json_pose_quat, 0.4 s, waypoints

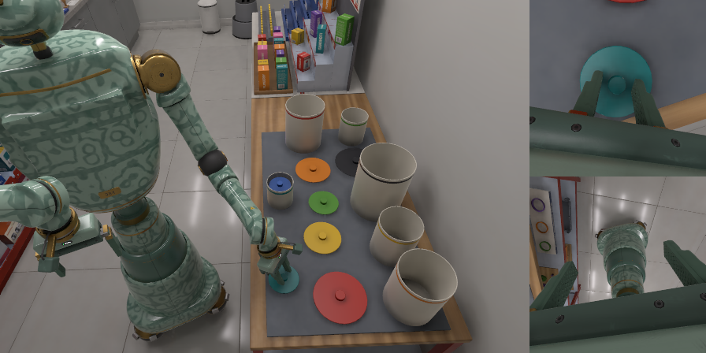R 409 -40 348, 0 0 -100, 0 -100 0, 110. L 481 406 37, 27 21 -94, 61 -79 0, 38. Base. Camera 904 196 982, -64 25 -72, 40 92 -4
{"right": {"position": [0.409, -0.040, 0.348], "rotation": [0.000, 1.000, 0.000, 0.000], "gripper": 0.110}, "left": {"position": [0.481, 0.406, 0.037], "rotation": [0.057, -0.933, -0.317, -0.162], "gripper": 0.038}, "base": [0.000, 0.000, 0.000]}

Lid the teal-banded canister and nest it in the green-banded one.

{"right": {"position": [0.408, -0.040, 0.347]}, "left": {"position": [0.481, 0.405, 0.029], "rotation": [0.057, -0.933, -0.318, -0.161]}}
